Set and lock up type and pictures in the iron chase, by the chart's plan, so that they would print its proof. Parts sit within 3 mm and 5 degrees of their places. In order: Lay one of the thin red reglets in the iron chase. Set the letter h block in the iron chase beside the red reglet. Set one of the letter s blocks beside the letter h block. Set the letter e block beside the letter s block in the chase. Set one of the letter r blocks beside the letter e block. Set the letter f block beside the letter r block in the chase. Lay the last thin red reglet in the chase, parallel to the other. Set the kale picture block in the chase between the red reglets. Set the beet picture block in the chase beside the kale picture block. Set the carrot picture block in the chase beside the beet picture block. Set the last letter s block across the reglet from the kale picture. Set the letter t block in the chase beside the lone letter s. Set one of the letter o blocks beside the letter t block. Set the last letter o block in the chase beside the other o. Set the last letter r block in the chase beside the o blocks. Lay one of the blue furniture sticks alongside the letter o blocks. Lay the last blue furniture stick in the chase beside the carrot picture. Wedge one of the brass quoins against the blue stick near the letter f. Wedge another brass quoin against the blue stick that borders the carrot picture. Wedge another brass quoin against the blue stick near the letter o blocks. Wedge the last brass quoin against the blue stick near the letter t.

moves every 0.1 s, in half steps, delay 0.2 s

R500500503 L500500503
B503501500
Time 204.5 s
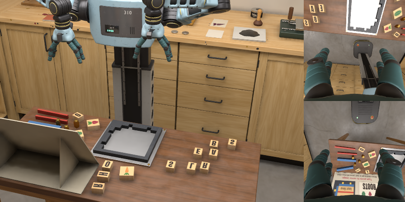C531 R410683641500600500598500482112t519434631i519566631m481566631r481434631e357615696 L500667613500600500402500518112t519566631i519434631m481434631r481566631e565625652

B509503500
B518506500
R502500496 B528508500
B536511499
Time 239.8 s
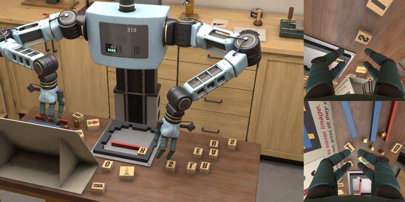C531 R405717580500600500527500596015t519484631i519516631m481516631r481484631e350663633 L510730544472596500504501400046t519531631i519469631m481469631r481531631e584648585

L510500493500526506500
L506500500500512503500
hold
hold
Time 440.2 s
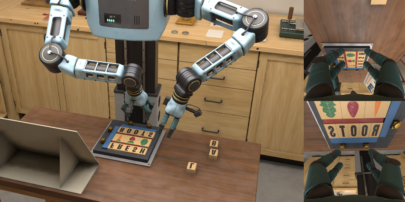C531 R482720596510594534404500528062t518461631i519539631m481538631r481462631e403662599 L513716561469595508473499404046t519531631i519469631m481469631r481531631e588627591

R358450468
R361458468
R374468470503498500500
R389478475
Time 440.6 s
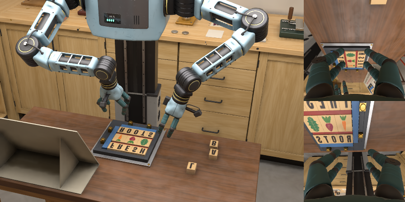C531 R456710590510594533404500529062t518461631i519539631m481539631r481461631e383656603 L513716561469595508473499404046t519531631i519469631m481469631r481531631e588627591

R414484481
R437490488
R463494493
R482498498500500500500
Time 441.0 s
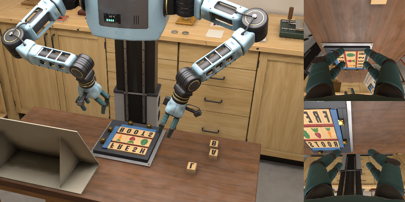C531 R442708586510593534404500528062t518461631i519539631m481539631r481461631e372651608 L513716561469595508473499404046t519531631i519469631m481469631r481531631e588627591

hold
hold
hold
hold
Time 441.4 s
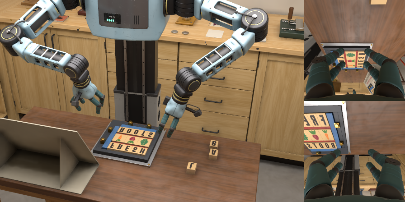C531 R440708586510593534404500528062t518461631i519539631m481539631r481461631e371650609 L513716561469595508473499404046t519531631i519469631m481469631r481531631e588627591

hold
hold
hold
hold
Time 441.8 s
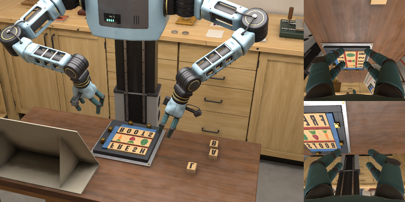C531 R440708586510593535404500528062t518461631i519539631m481539631r481461631e371650609 L513716561469595508473499404046t519531631i519469631m481469631r481531631e588627591

hold
hold
hold
hold
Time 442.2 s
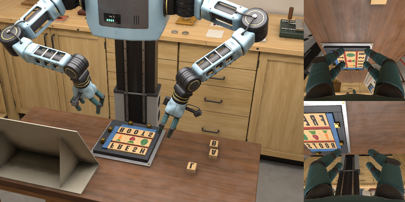C531 R440708586510593535404500528062t518461631i519539631m481539631r481461631e371650609 L513716561469595508473499404046t519531631i519469631m481469631r481531631e588627591

done
